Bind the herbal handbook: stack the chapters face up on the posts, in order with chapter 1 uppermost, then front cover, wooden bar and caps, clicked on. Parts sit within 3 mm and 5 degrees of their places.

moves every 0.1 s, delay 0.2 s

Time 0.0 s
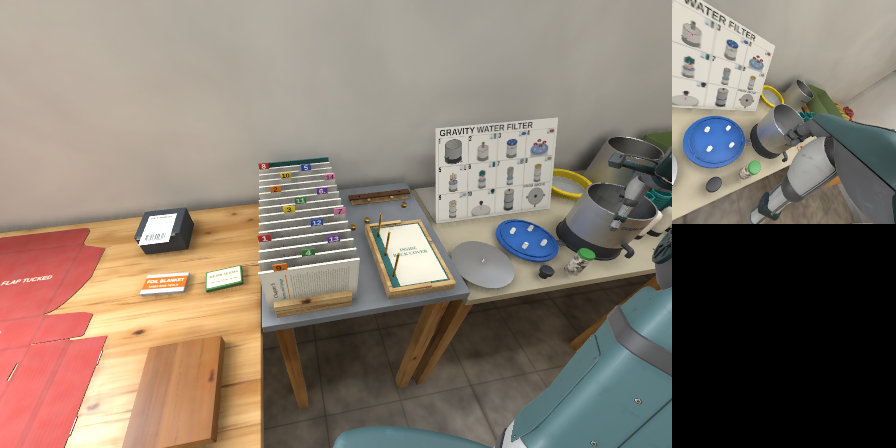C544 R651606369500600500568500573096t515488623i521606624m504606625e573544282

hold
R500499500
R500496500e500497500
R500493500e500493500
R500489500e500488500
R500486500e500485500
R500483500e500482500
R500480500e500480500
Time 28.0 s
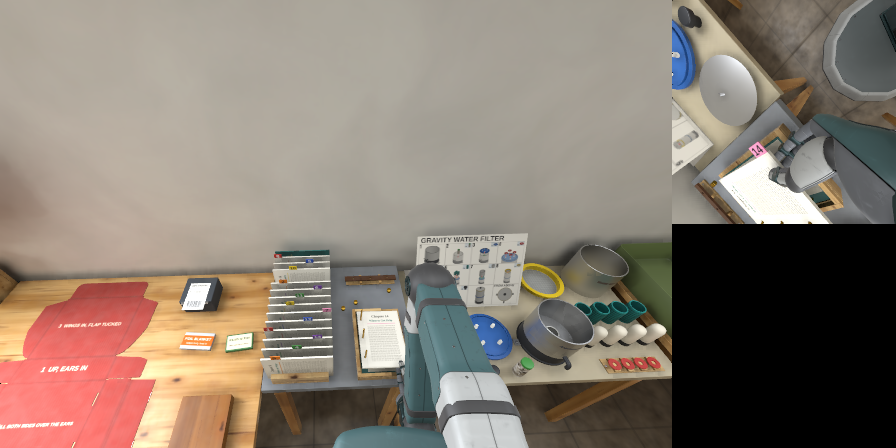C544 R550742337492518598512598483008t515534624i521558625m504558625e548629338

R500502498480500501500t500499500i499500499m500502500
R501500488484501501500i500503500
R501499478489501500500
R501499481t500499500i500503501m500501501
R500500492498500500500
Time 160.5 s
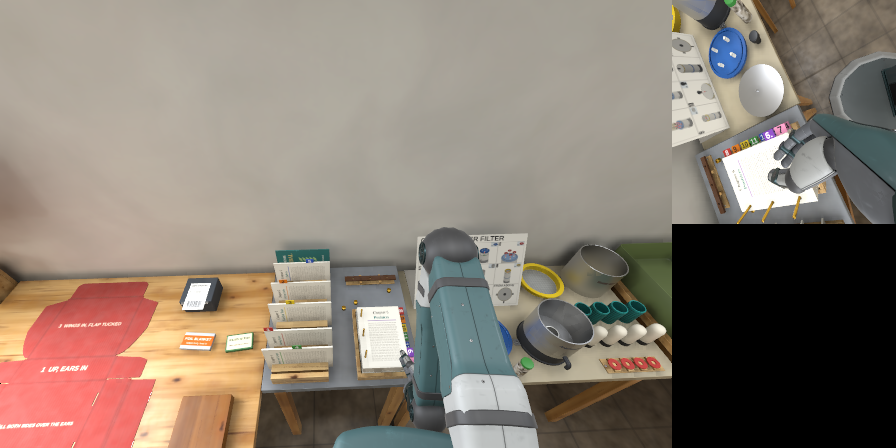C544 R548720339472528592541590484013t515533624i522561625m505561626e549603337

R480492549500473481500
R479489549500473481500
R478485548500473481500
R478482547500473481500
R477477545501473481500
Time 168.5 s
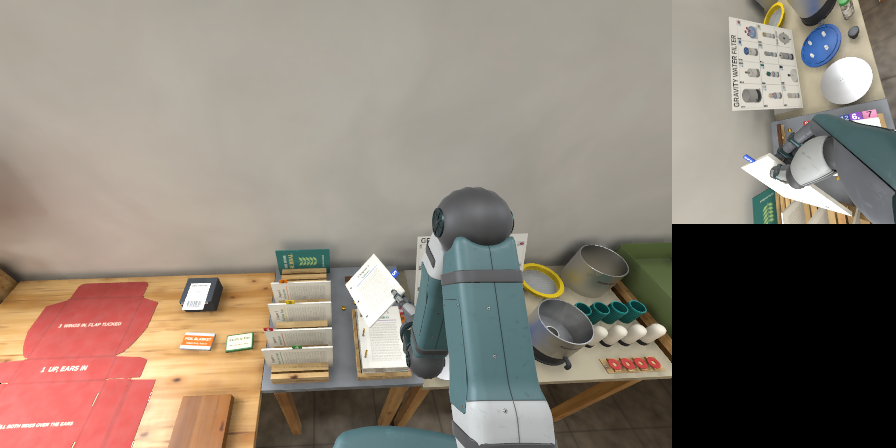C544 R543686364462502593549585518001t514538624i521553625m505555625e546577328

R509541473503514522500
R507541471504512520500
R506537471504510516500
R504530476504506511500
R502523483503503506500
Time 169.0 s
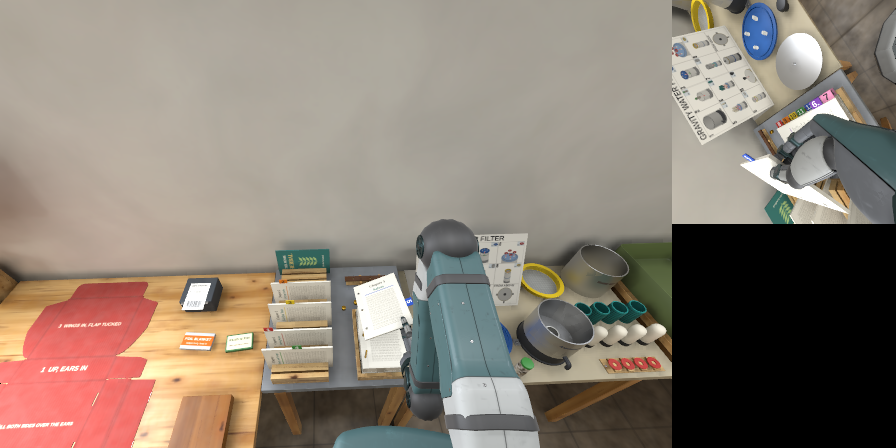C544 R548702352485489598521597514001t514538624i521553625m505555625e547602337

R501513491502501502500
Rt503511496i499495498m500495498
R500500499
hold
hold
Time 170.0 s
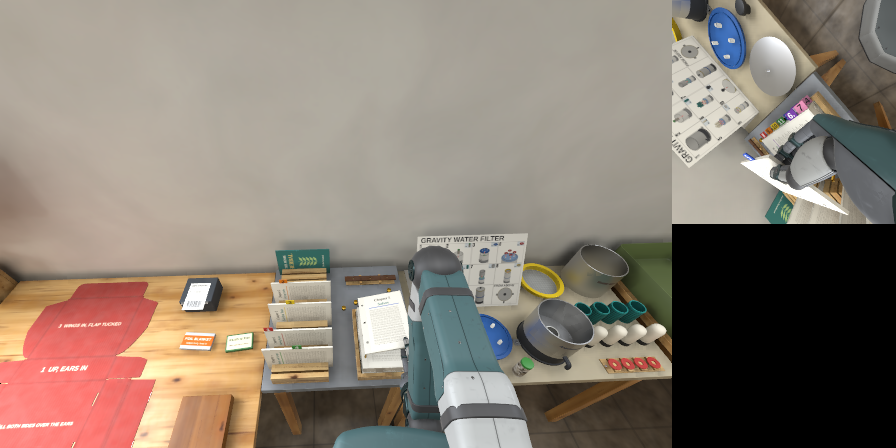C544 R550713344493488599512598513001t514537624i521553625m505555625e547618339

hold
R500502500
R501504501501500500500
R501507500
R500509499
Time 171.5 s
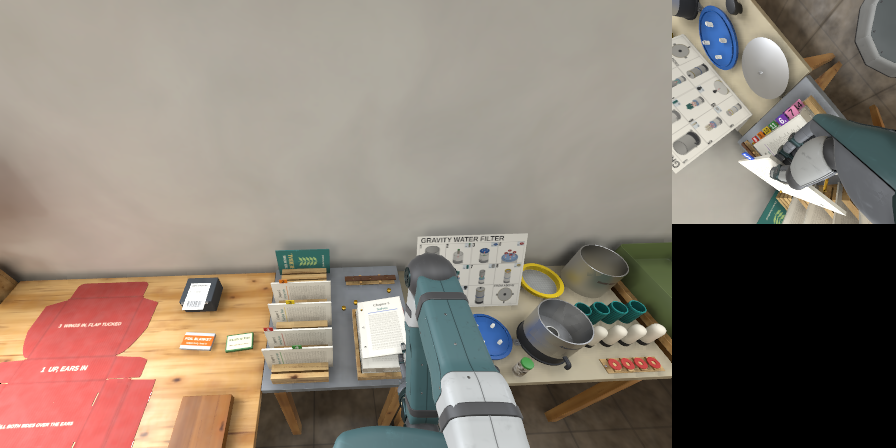C544 R549719343491488599512598513001t514537624i521553625m505555625e546625339

R502514499506500498500
R502513499505500498500
R501508499
hold
hold
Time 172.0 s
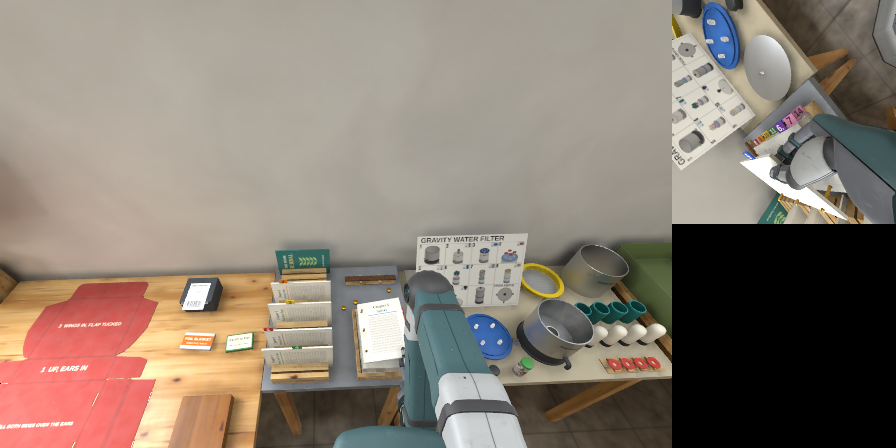C544 R550726342490479597516596522001t515537624i521554625m505554625e548637337

R500502500
R500504499499500500500t502509497i500497498m500498499
R500504496494500500500t501503500i500499500m500499500
R500503493488500500500t500499500i500501500m500501500
R500506491483500500500t500497500i500503500m500504500
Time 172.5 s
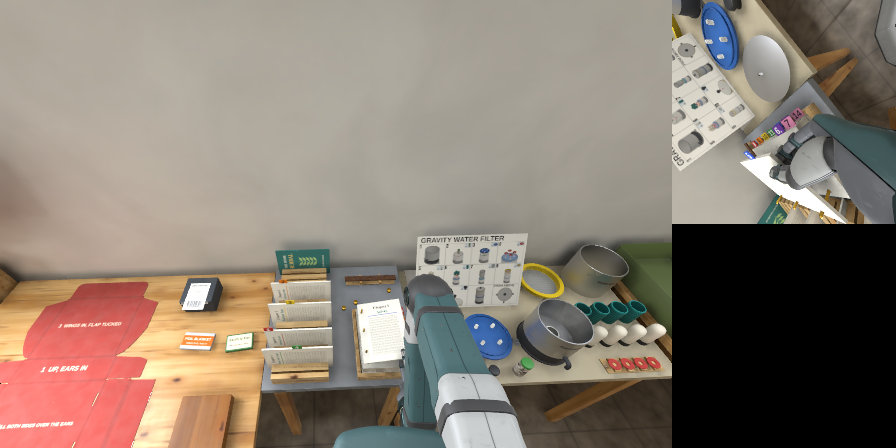C544 R550727342490479597516596523001t515537624i521554625m505554625e548639337

R500508491481500500500
R500510493480500500500t500497500i500502500
R500510494480500501500t500499500
R500508496484500501500
R501504495489500500500t500499500i500501500m500504501
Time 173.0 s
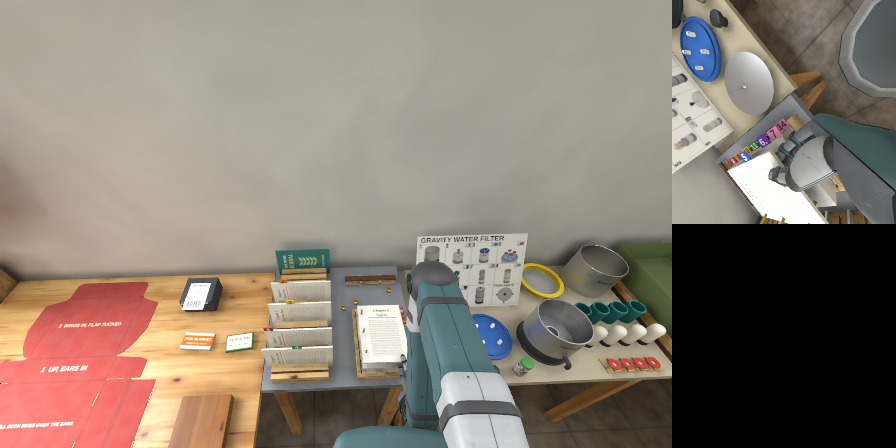C544 R550732338490507599516599495008t515534625i521558625m505557625e548628339

R501500486494500500500
R501497476498501500500m500502500
R501497480
Ri500501500
Rm500501500
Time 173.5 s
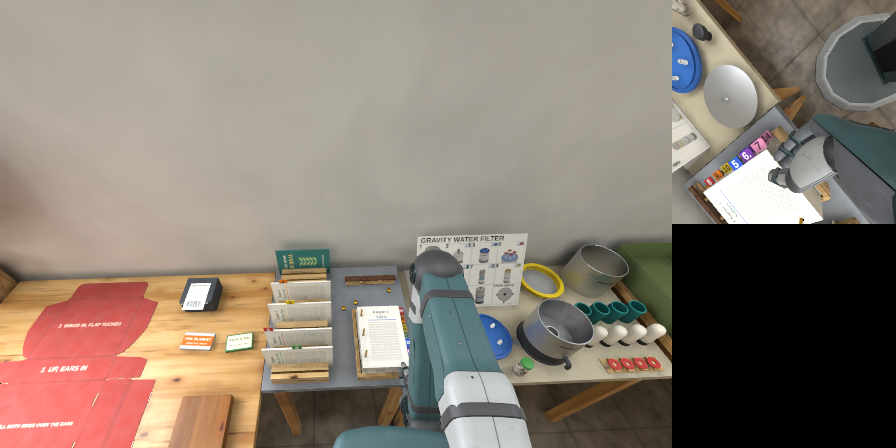C544 R550734332491524597515596478012t515533625i521559626m505560625e548622339

hold
R500497501500499499500
R500484504500496496500
R500469509500491492500
R498461513499485487500
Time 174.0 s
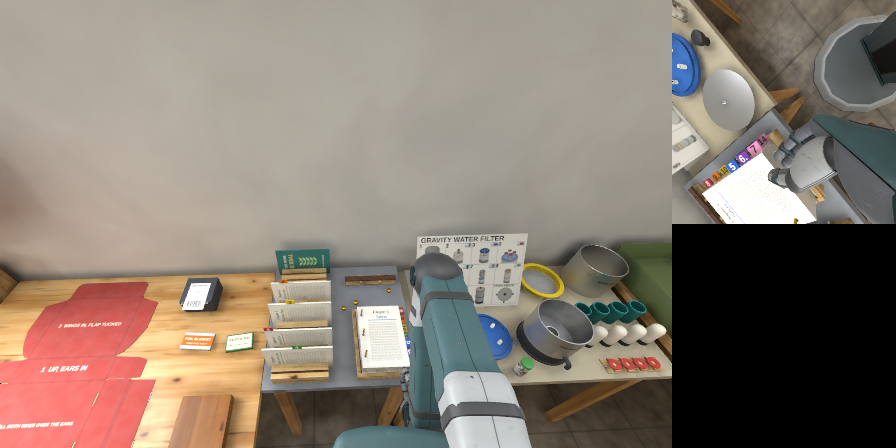C544 R550734330491523597516596478012t515533625i521560626m505561625e549623339

R495461516499481484500
R490468519500477482500
R485477522500474481500
R481483524500473481500
R480485524500473481500
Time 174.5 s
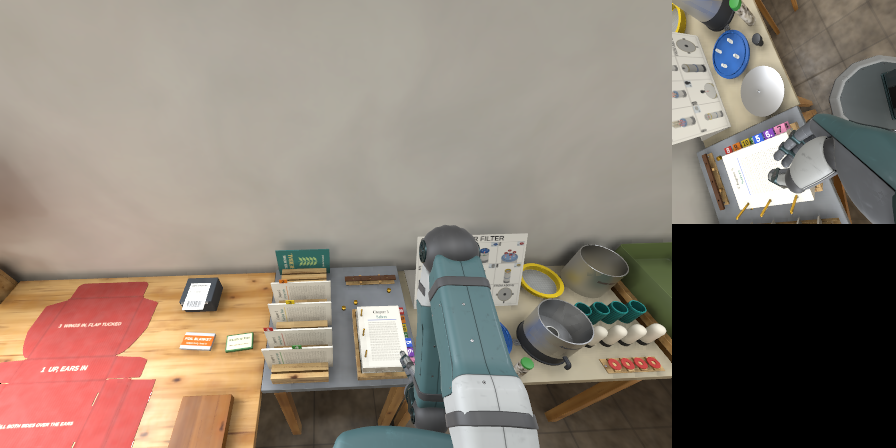C544 R548717337471529591542589485012t515533625i521560626m505561625e549601337

R479484522500473481500
R478483519500473481500
R478483517500473481500
R478483516501473481500
R478481515501473481500
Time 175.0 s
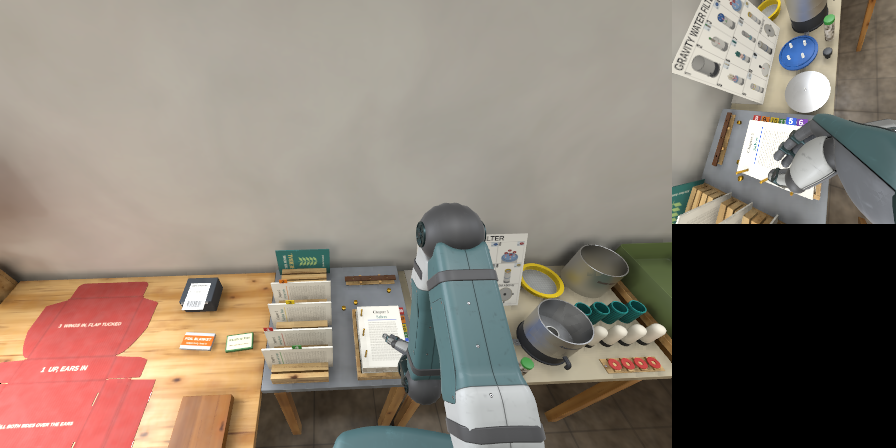C544 R537709347444544570570570513012t515533625i521560626m505561625e543583331

R478480513501472481500
R479480511502472481500
R478481509502473482500
R476485507503473483500
R472492503503472483500
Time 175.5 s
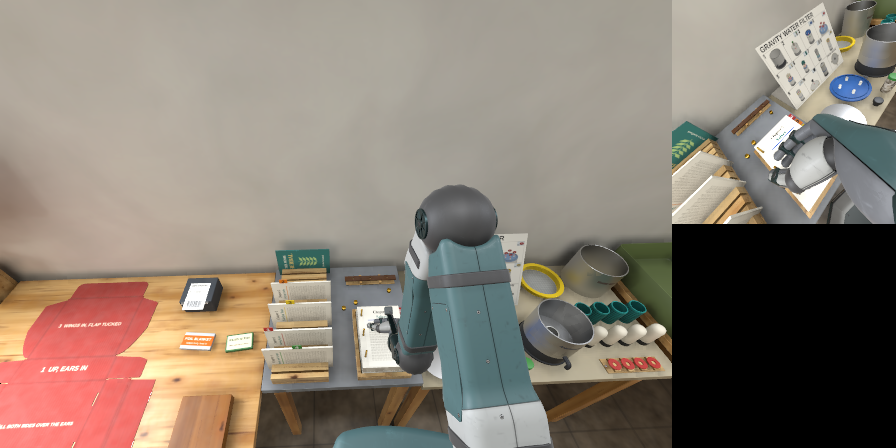C544 R526700353435564540574544550012t515533625i521560626m505561625e538568322

R468502498504471484500
R463510495505471485500
R461515492506471485500
R461517490506471486500
R462518488506471486500
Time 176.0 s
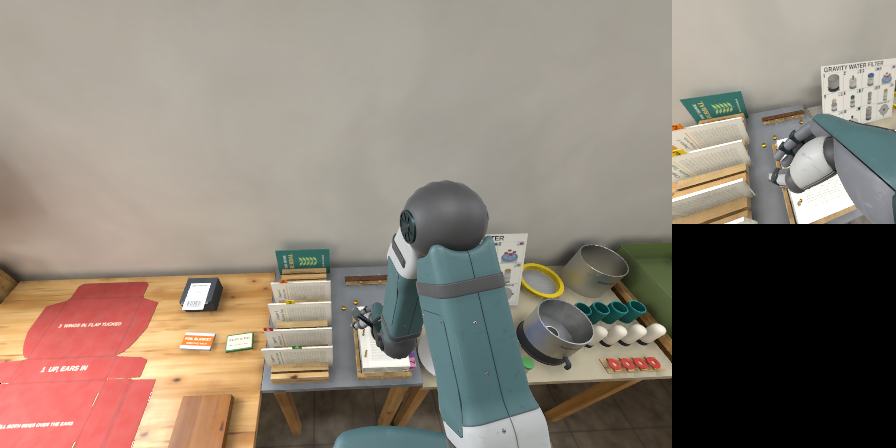C544 R512699353443581514550520584012t515533625i521560626m505561625e530564317

R464518486506472487500
R468515487506475489500
R475512489506480491500
R485507493504488495500
hold
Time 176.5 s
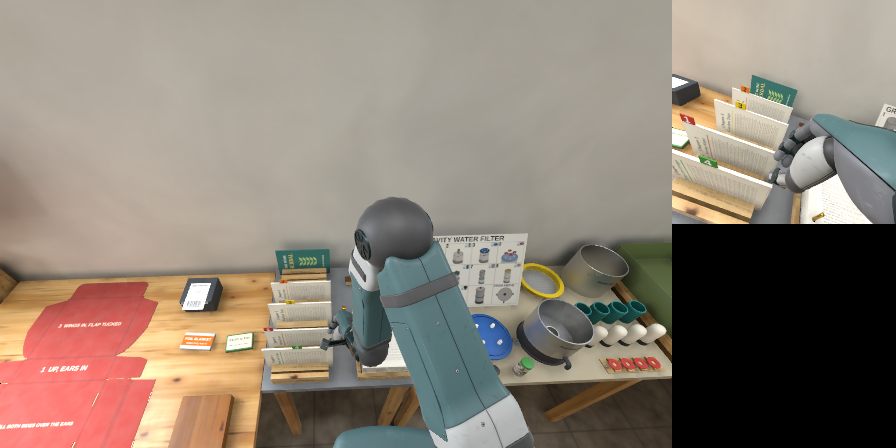C544 R493709346463593499503502600012t515533625i521560626m505561625e515573318

hold
hold
R500502498
R501505497
R501513498
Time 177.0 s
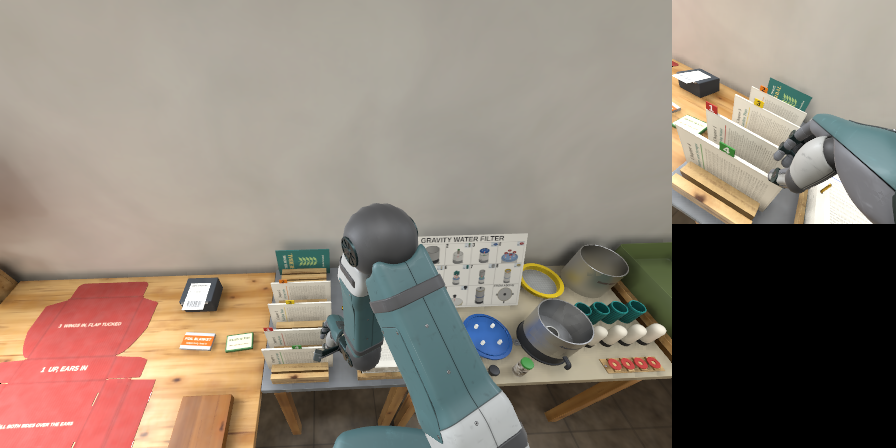C544 R491710345465594499496500600012t515533625i521560626m505561625e513574318

R500520499
R500525500
R500525500
R501521500
R501516500t500506500i500495500m500495500
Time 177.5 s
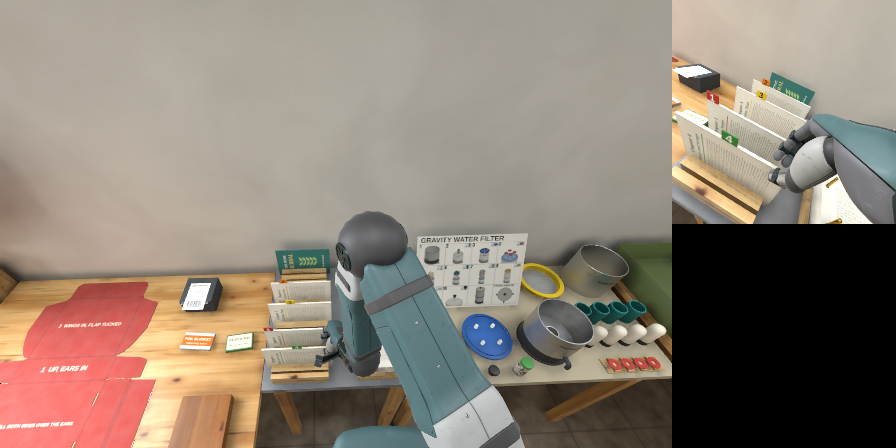C544 R491717344465594499496500600012t515533625i521560626m505561625e511581322

R501509500
Rt500506500i500494500m500495500
Rt500505500i500494500m500495500
Rt500501500i500499500m500495500
R500500500t501504498i499497498m500499499
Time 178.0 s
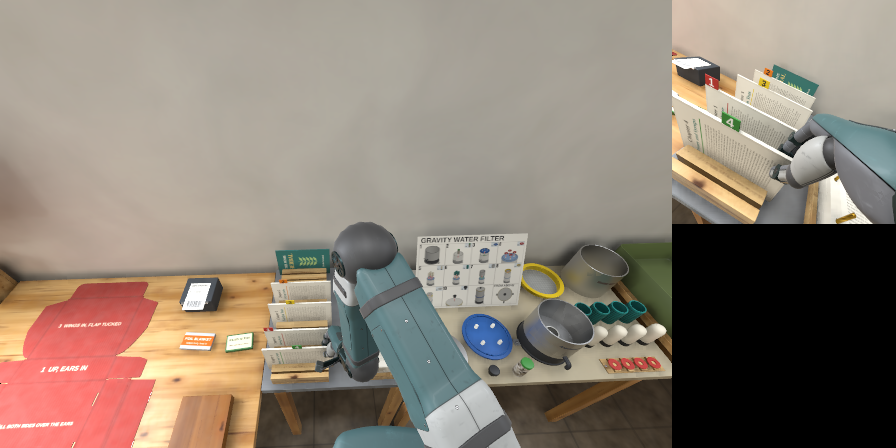C544 R491724344465594499496500600003t515538625i521556626m505556625e510589324

Rt501509497i499495498m500499499
Rt501513495i499493497m500498498
R500498500i500492497m500497498
R500489500
R500476501
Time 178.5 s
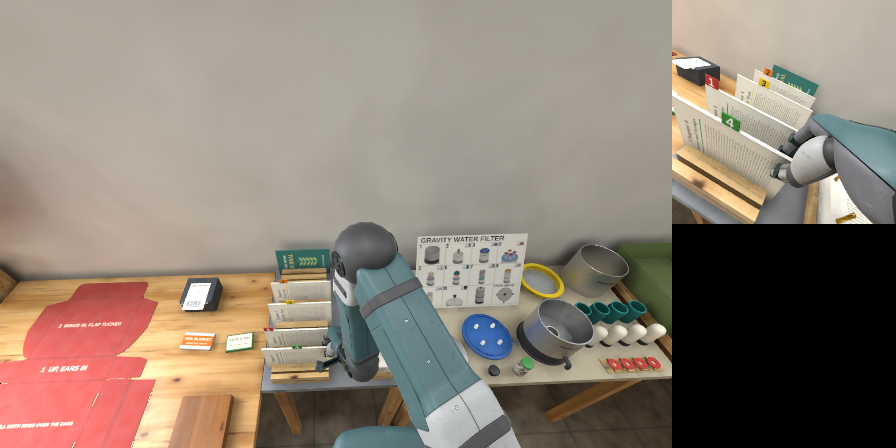C544 R491724344465594499496500600001t515539624i521554626m504555625e510589324

R500462500
R500451500
R499443500
R500439500
R503439499500500499500
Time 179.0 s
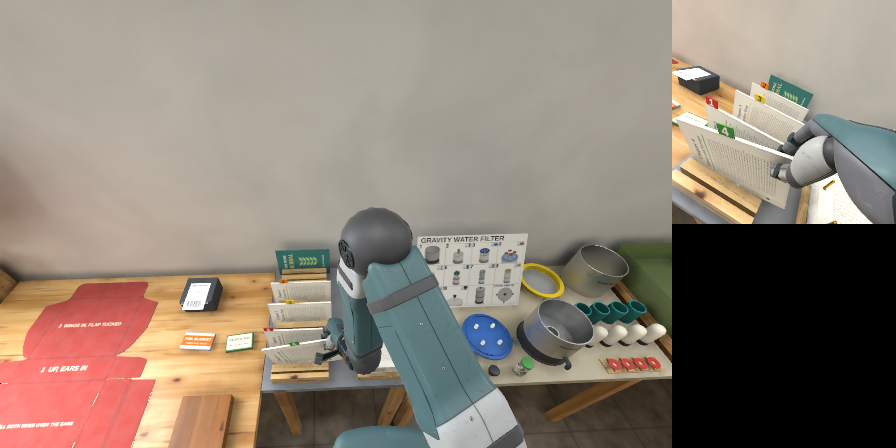C544 R491710345465594499496500600000t515539624i522554626m504555625e513574318

R508441500500500498500
R520449502500500495500
R532458504500500493500
R541467508500502492500
R543474511500504493500
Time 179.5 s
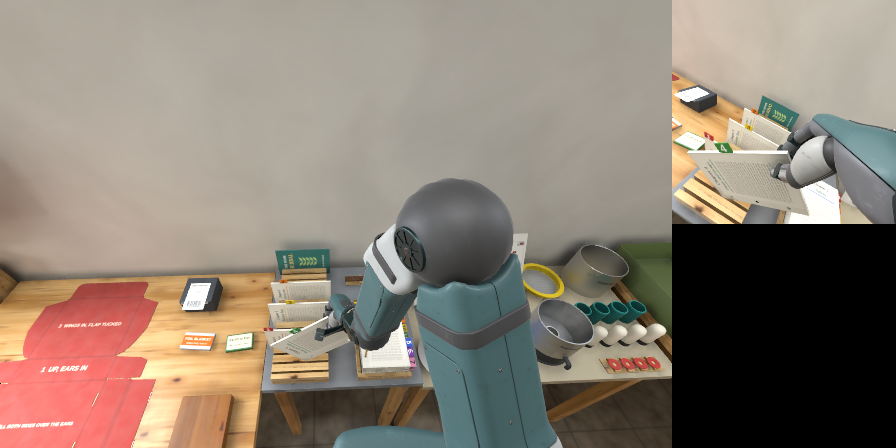C544 R495681345468595499496499600001t515539624i522554626m504555625e527548296

R536483514500508498500
R525491515501513504500
R516498517502518510500
R512501517502520514500
R510502516502521516500
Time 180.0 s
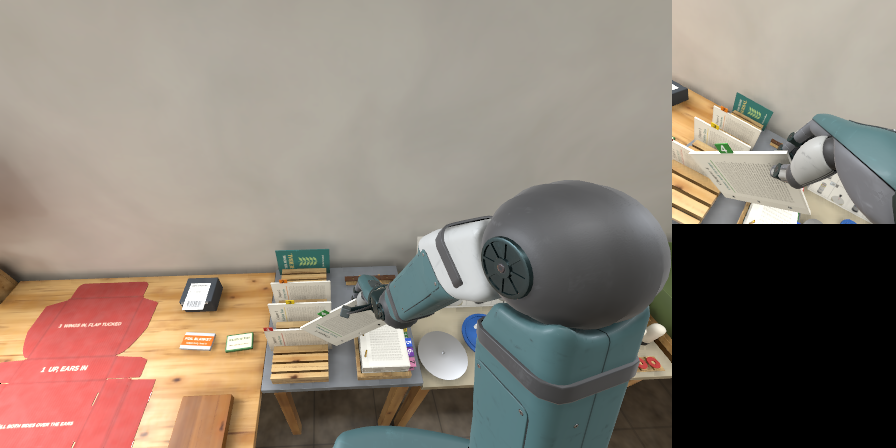C544 R513669351474596503507499600001t515539624i522554626m504555625e538540284

R510501516503520517500
R511500516503520517500
R512500515503520517500
R513500514503520517500
R514500513504519518500
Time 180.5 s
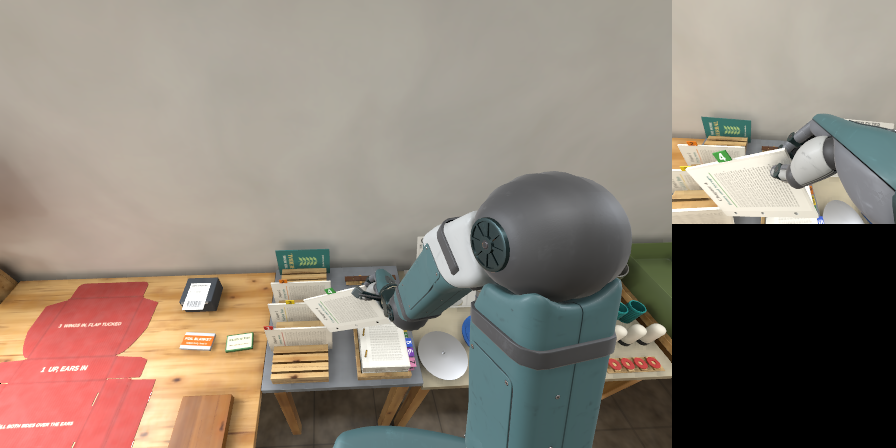C544 R517669359452586519541502591001t514539624i522554626m504555625e539543291

R515499513504519518500
R516499513504519518500
R517499512504518519500
R517500510504518519500t503510497m500496498
R516503506503517519500
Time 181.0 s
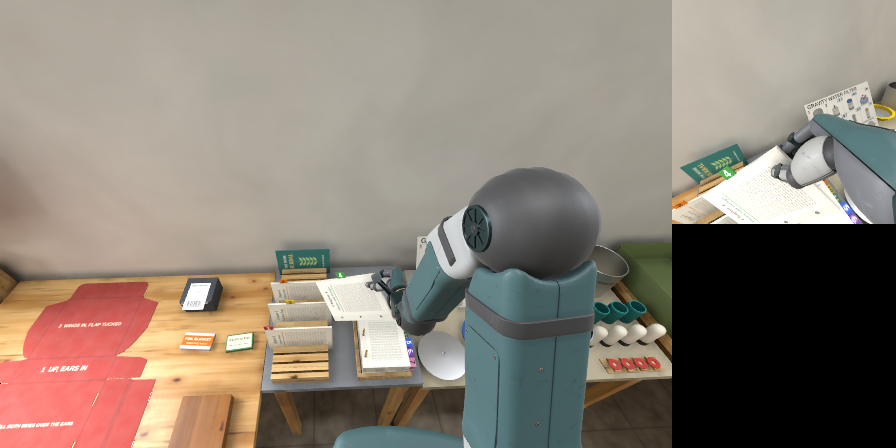C544 R523668367438566542566515573001t514539624i522554626m504556625e541547298

R515507503503517520500
R514511500502517521500
R513515497500516521500
R512517495500516521500t503512496m500497499
R512517493500516521500
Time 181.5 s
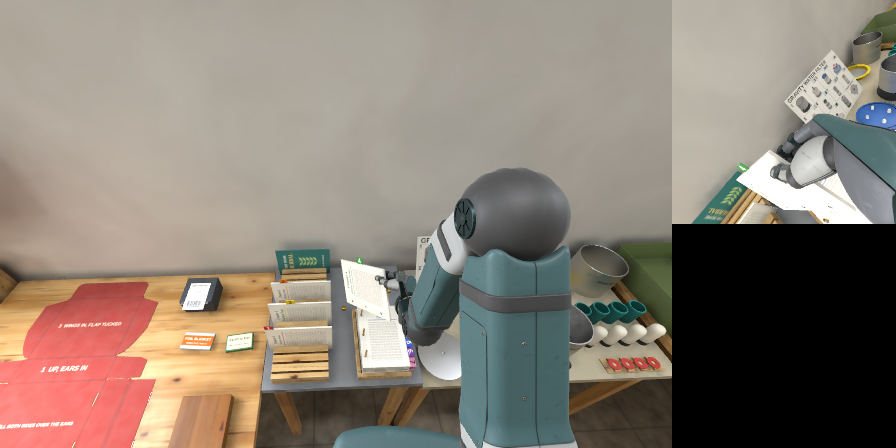C544 R531670371436541565577538552001t514538624i522553625m504555624e543553307

R512517492500516521500
R512516491500515521500
R513516490501515521500
R513517489501516521500
R513518488500516522500
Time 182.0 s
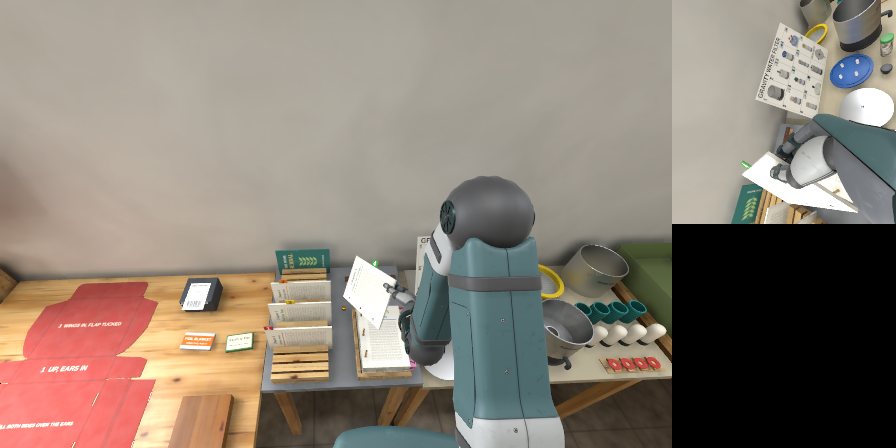C544 R537678368445519581569566531001t514538624i522553625m504555624e544563318

R512520487501515522500
R511525484502515522500
R511531482502515522500
R510537478502514522500
R509540474503513521500
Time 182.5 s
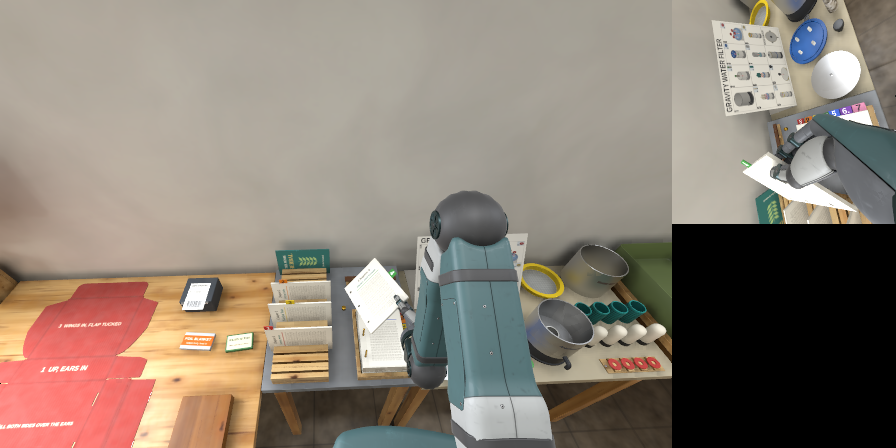C544 R544687362465500594546587517001t514538624i522553625m504555624e546577328

R507540471504512519500
R506537471504510516500
R504530477504506511500
R502522483503503506500
R501512490502501502500
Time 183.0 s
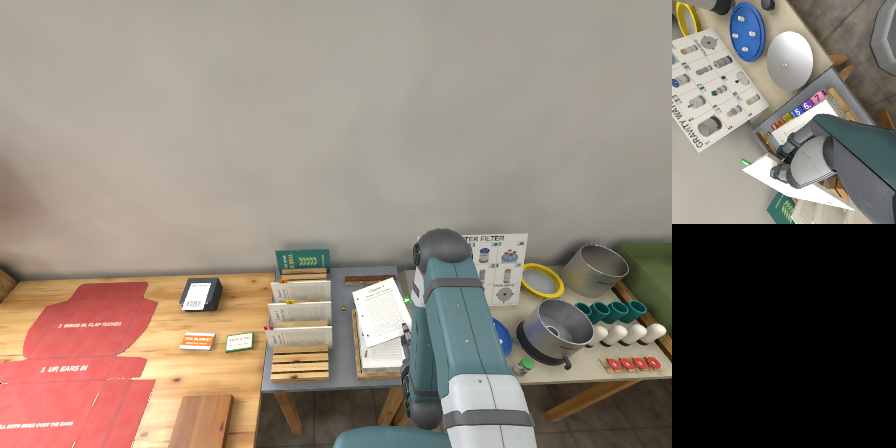C544 R550708348491486599515598515001t514538624i522553625m504556625e547614339

R500504496
Rt504513496m500496499
hold
R500500501499500500500
R503501504495501500500
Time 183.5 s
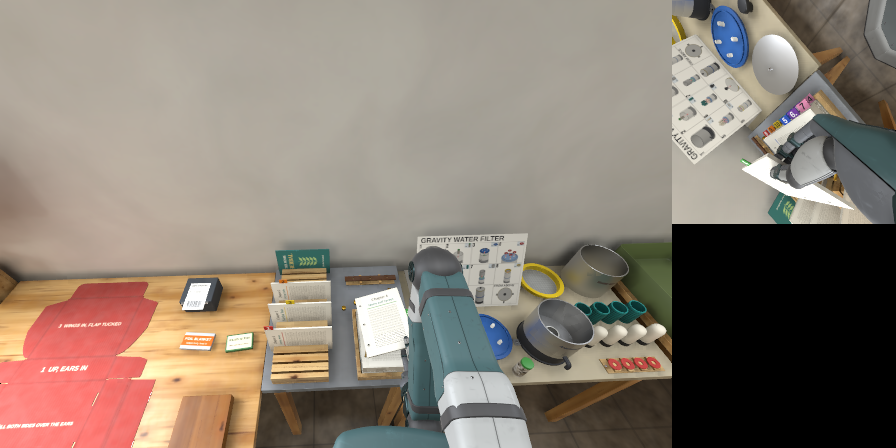C544 R550712345493483598512598518001t514538624i522553625m504556625e547620339

R506502506492502501500
R505501505493502501500
hold
hold
hold
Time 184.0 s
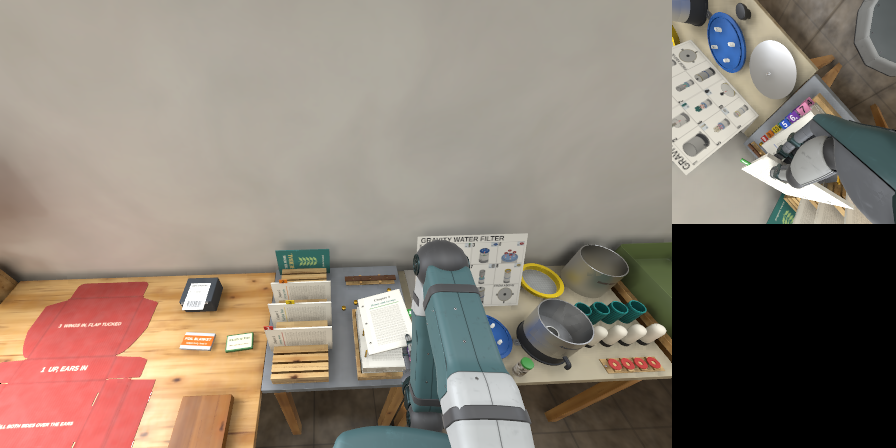C544 R552713347495491599512599509001t514538625i522553625m504556625e549614339

R499500500
R499501500501499500500
R499505499
R499508498
R498508497
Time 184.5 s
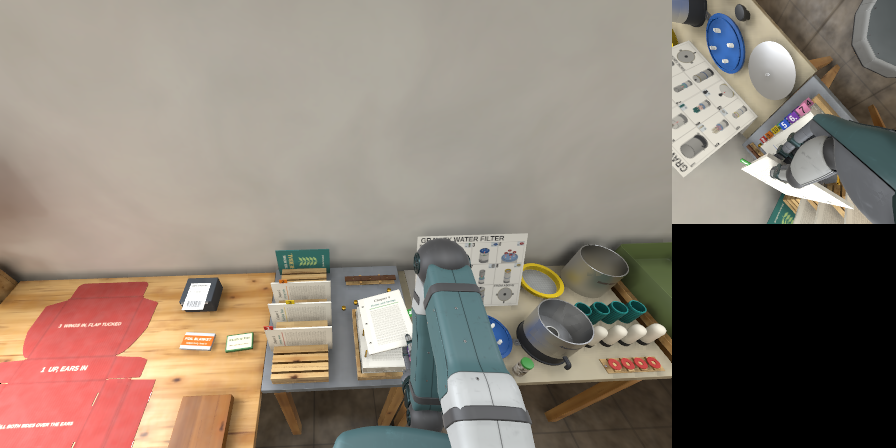C544 R552713347494492600512599508001t514538625i522553625m504556625e549613339

R497506496
R496504496500499500500
R495504497500498500500
R494502496500498500500
R494502495500498500500
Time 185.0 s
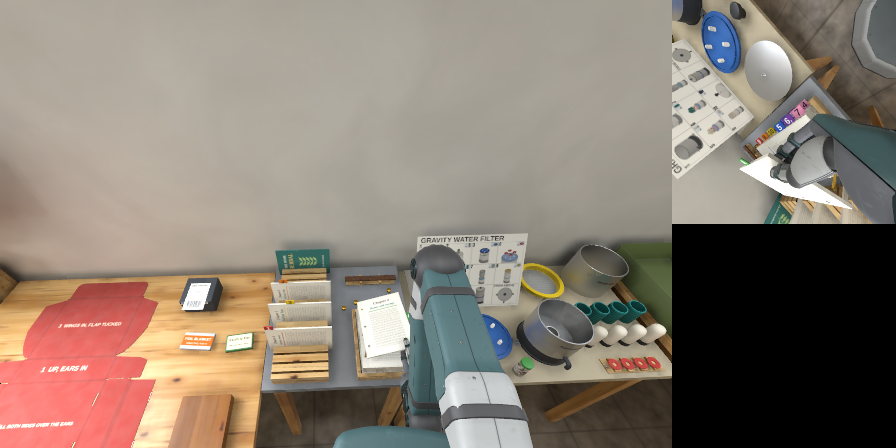C544 R551717345493492599512599509001t514538625i522553625m504556625e548618339

R496506496502499500500
R499512497504500500500t505513496m501495498
R501515498505500500500
R502516499505500500500
R502516499506500500500
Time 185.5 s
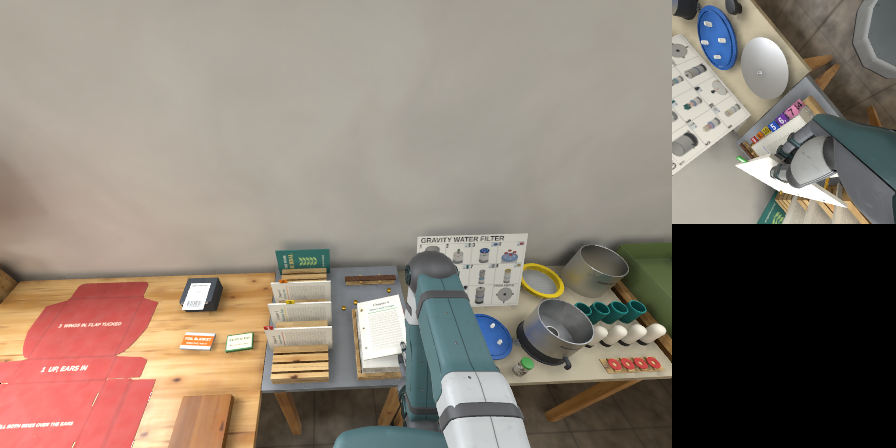C544 R549719343491490599512599511001t514538625i522553625m504556625e546624339

R502514498505500500500
R501509499503500500500
hold
R500501499
hold
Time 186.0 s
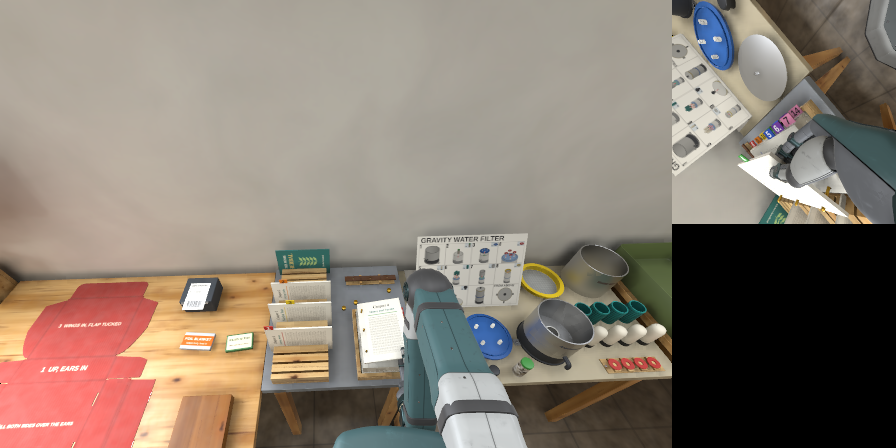C544 R550726343492482598512597519001t515538625i522554625m505555625e547635337

Rt503510497i499495498m500498499
R500501496496500500500t501503499i500498499m500499499
R500503492492500500500t500499500i500501500m500501500
R501506490486500500500t500497500i500503500m500504500
R501508490482500500500t500496500i500504500m500504500
R500509492480500500500
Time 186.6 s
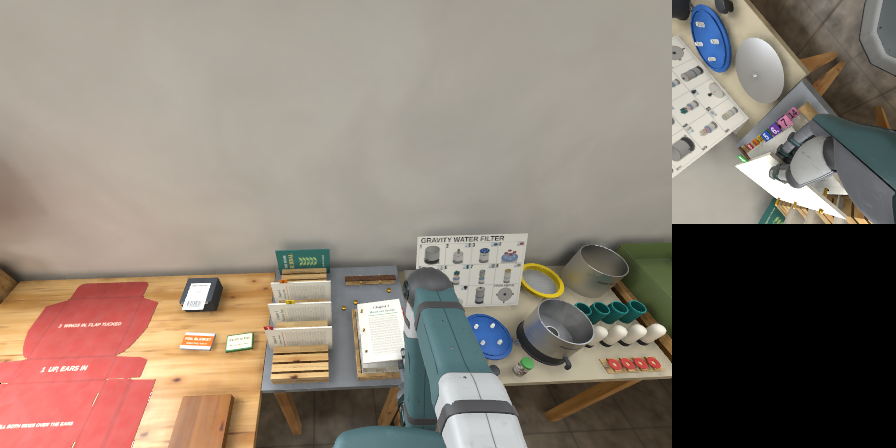C544 R550727341492487599512598514003t515537625i522555625m505555625e547634338

R500510494480500500500m500501500
R500508496484500500500
R500505495489500500500t500498500i500502500m500504501
R501500485t500499500i499502500
R501497476498501500500
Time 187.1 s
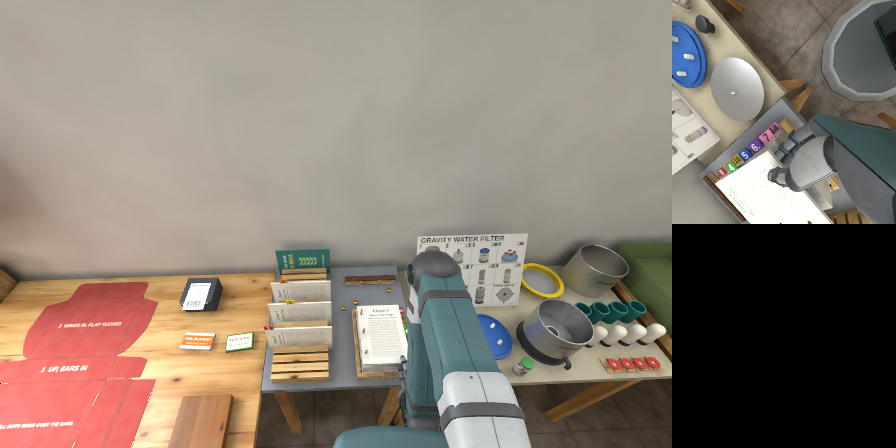C544 R550733338492518598512598483010t515533625i522559626m505558625e547621339

R501497480m499501500
hold
hold
hold
R501484505500495495500
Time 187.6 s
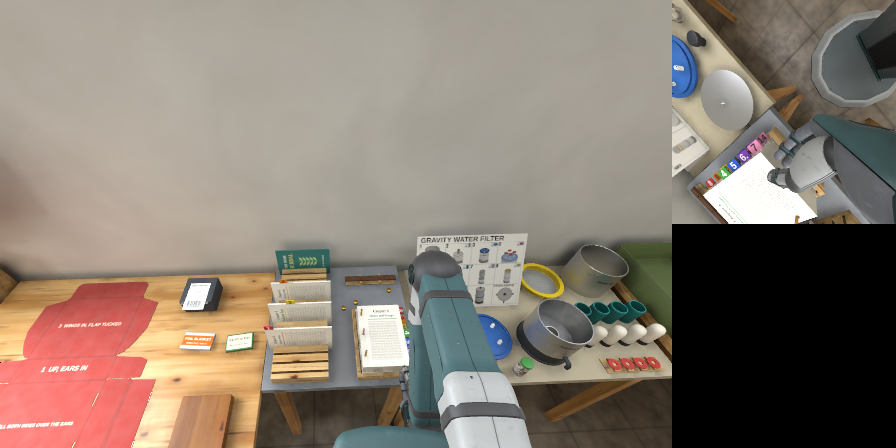C544 R550733330493523597512597478014t515532625i521561626m504561625e548622339

R501469510500488489500
R499462517499482483500
R495467521499478481500
R490475528500475480500
R485484533500473480500
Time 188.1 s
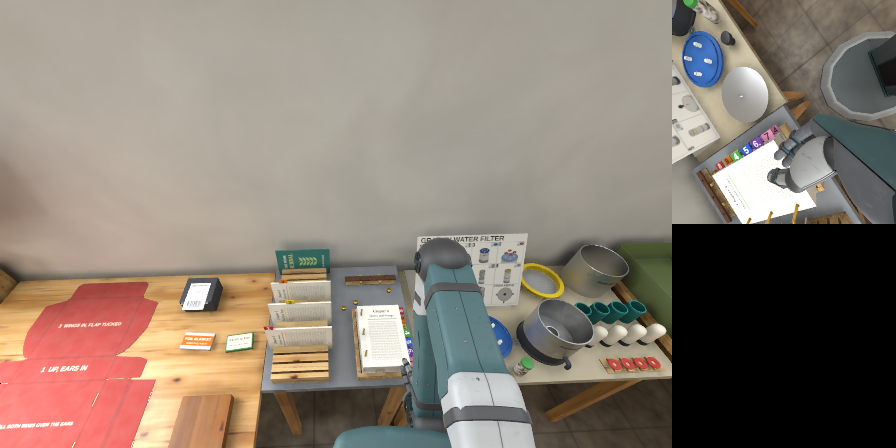C544 R550723334482525595528594480014t515532625i521561626m504561625e549610338

R481488536500473481500
R480488536500473481500
R479487534500473481500
R478485532500472481500
R478483531500472481500
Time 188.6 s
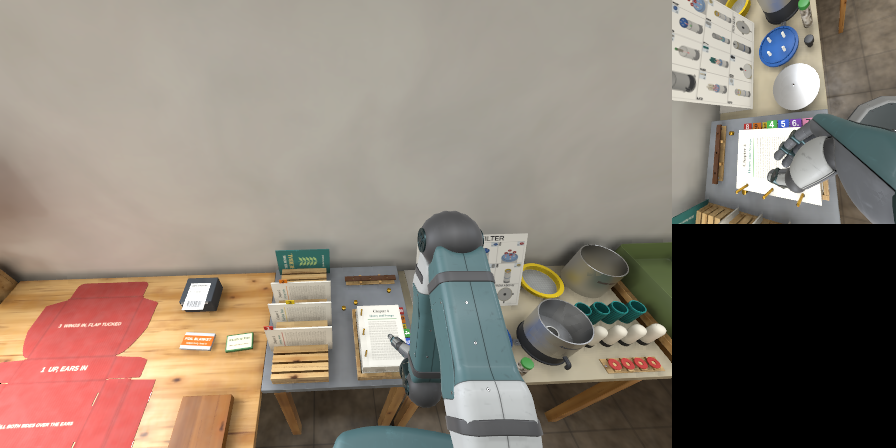C544 R541714349452538579563578501014t515532625i521561626m504561625e546590334

R477480530501472481500
R477478528501473481500
R477477526501473481500
R477476524502472481500
R476476522502472481500
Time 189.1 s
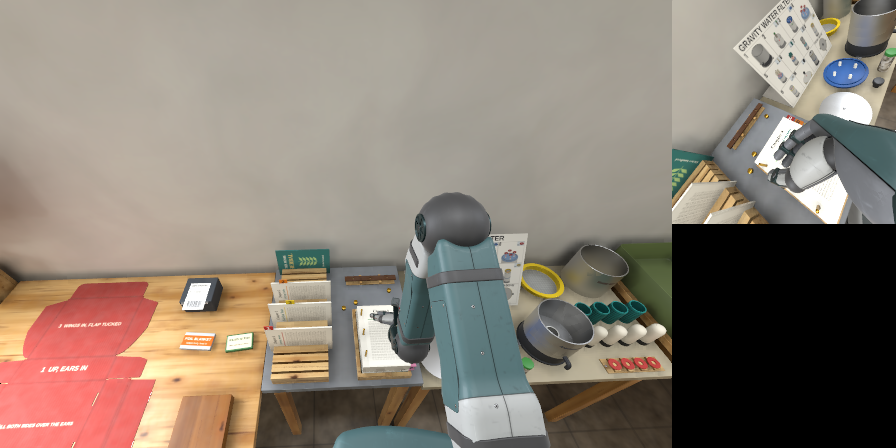C544 R529706364436557551576553537014t515532625i521561626m504561625e540575326

R473482520502472482500
R470490518503472482500
R467502516503472483500
R465511514504472483500
R463516513504471483500
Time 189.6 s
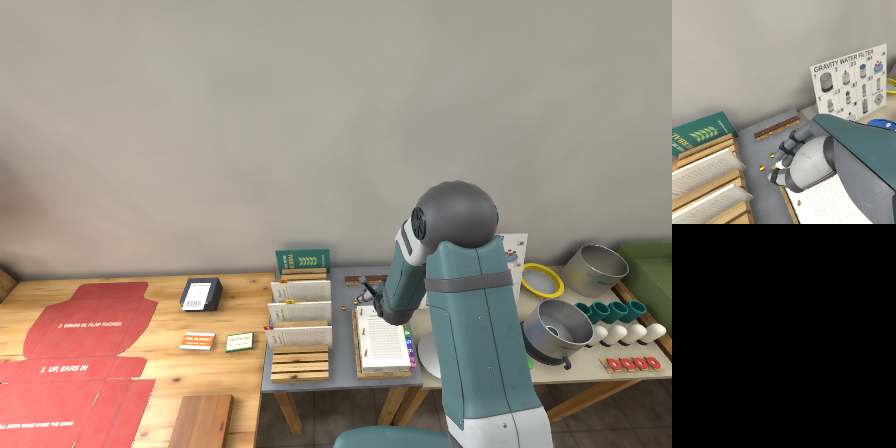C544 R517697374440577522562527573014t515532625i521561626m504561625e535565319

R463517511505471483500
R463517509505472484500
R463516508505473485500
R467514506505476487500
R474511504504481489500
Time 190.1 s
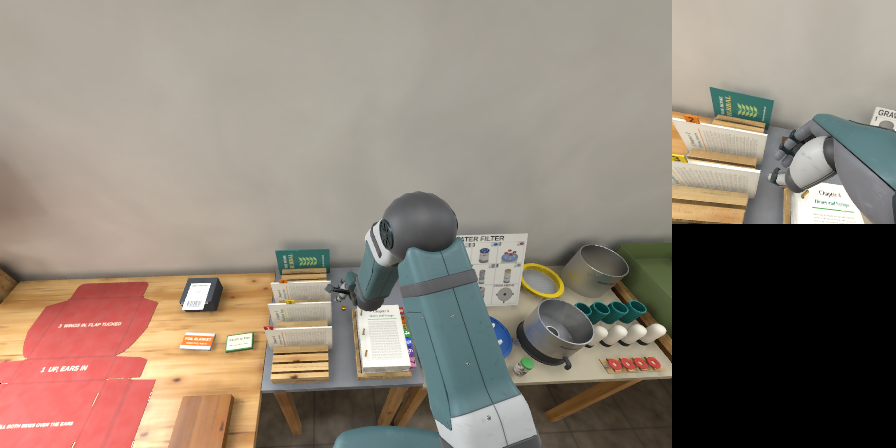C544 R499705379460591503523507597014t515532625i521561626m504561625e525573322

R486506502503489494500
R494502501
hold
R500500499500500500500
hold
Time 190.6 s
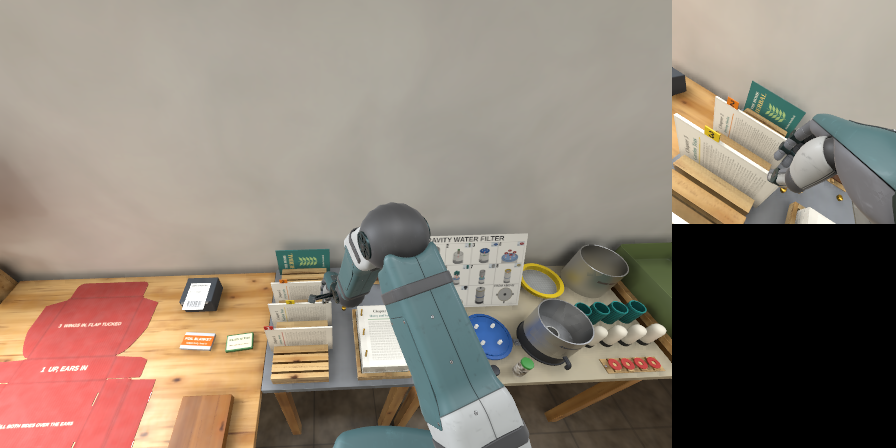C544 R489710381474597499496500600014t515532625i521561626m504561625e519578323

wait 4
R501500500
hold
hold
hold
R500511500
R501521501
R501528501
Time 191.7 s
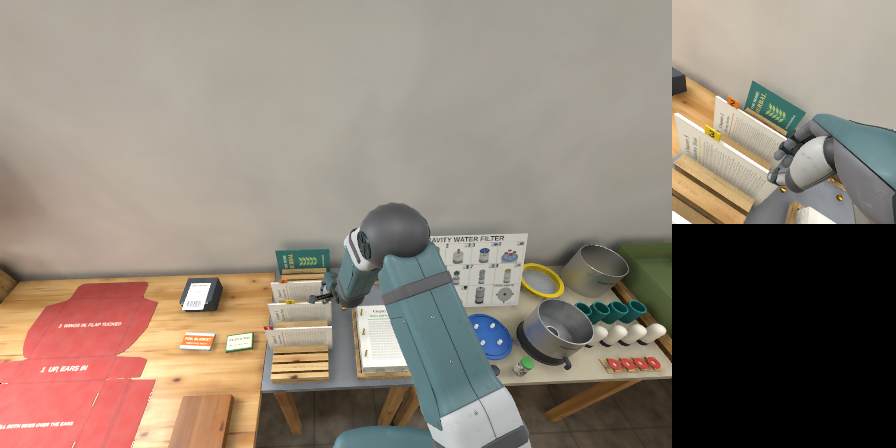C544 R489710381474597499496500600014t515532625i521561626m504561625e519578323

R501526501
R501522500
R501516500t500507500i500494500m500495500
R501509500
Rt500507500i500494500m500495500
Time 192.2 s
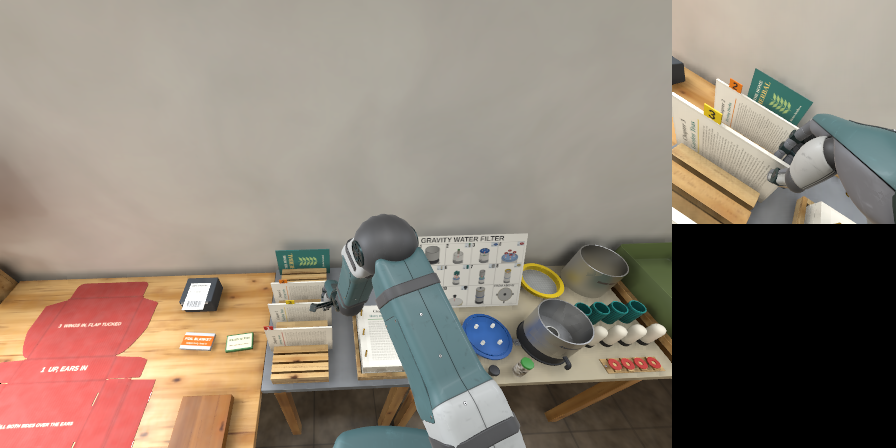C544 R490722381474597499496500600014t515532625i521561626m504561625e518588328

Ri500493500m500495500
R500498500t500501499m500495500
R500489501t500505499i500497499m500499500
R500477501t500510497i499496498m500499499
R500462501t501516495i499495497m500499498
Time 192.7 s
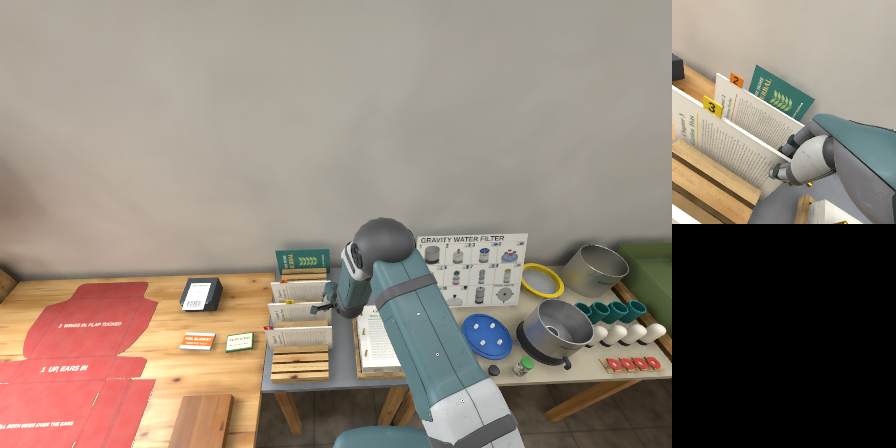C544 R490724382474597499496500600002t515537626i522554627m504554626e518590329

R500451500t501517494i499494497m501498498
R500442500t502515495i500494497
R500438500i500494497
R503437500500500499500i500494497
R509440500500500498500
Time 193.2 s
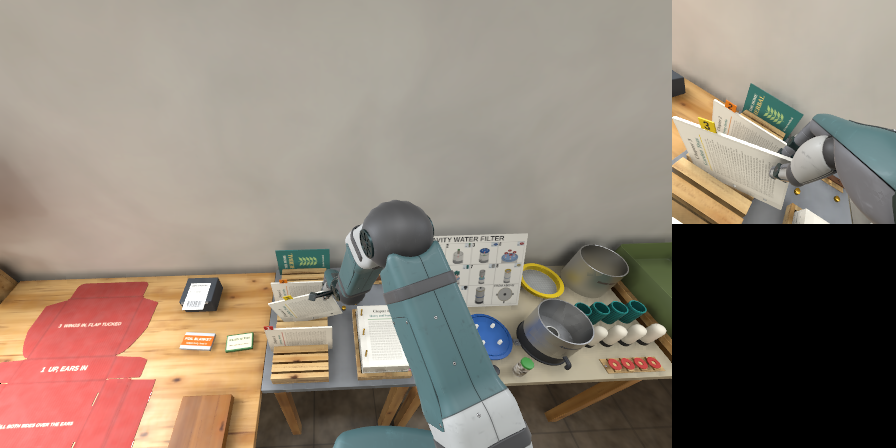C544 R490704382474597499496500600000t515538625i521553626m504554624e521574321

R522449500500500496500
R534459501500500495500
R543469501500502494500
R545476501500504496500
R537486500501509501500
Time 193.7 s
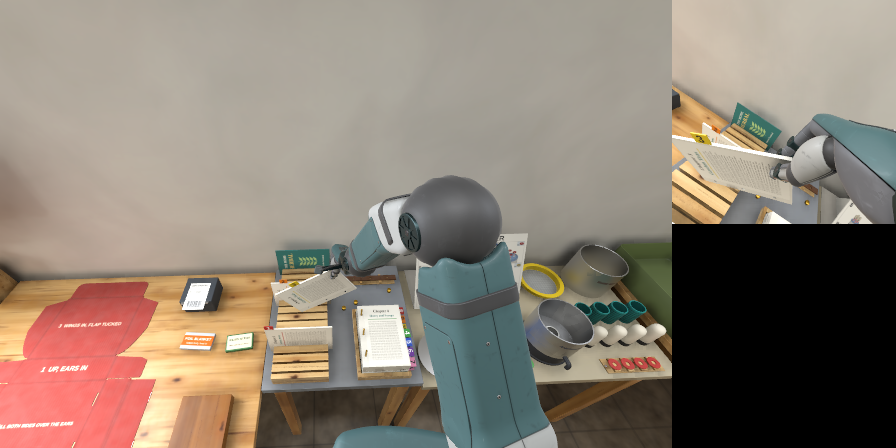C544 R499677382479598500496499600000t514538625i521552626m505555625e530554306

R526494500502514507500
R517501499502518512500
R513504499502520515500t504515495i499495497
R511504497503520516500
R511503497504520517500
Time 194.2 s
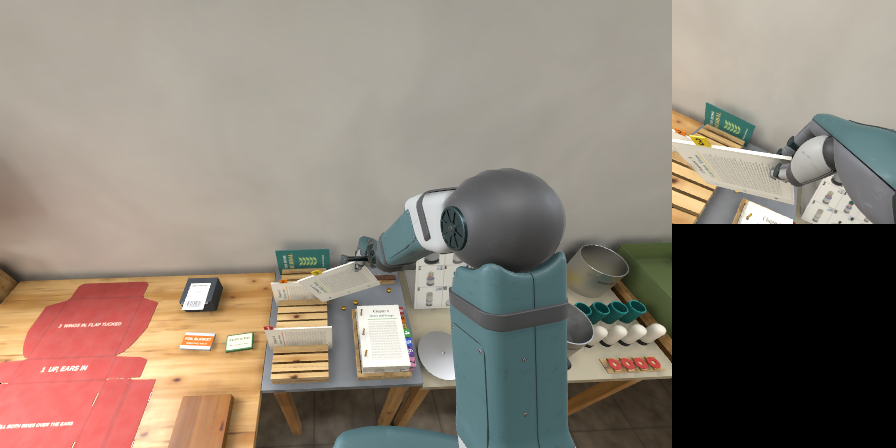C544 R514670382474596506515498599000t514538625i521552626m505555625e537549301

R511502496504520517500
R512501496503519518500
R512499495503519518500
R513499494504519519500
R513498493504518519500
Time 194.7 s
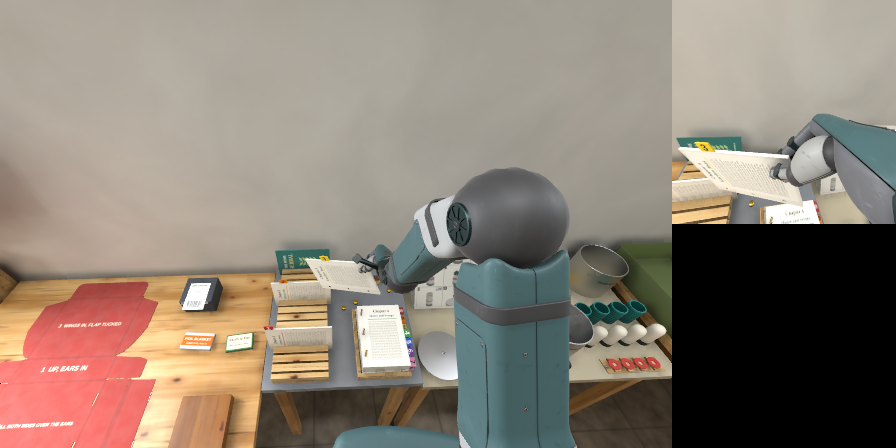C544 R519671381451584524548503588000t515538625i521552626m505555625e539550302

R514497493504518519500
R514496492504517519500
R514497491504517520500
R514500491504517520500
R513505491503517521500
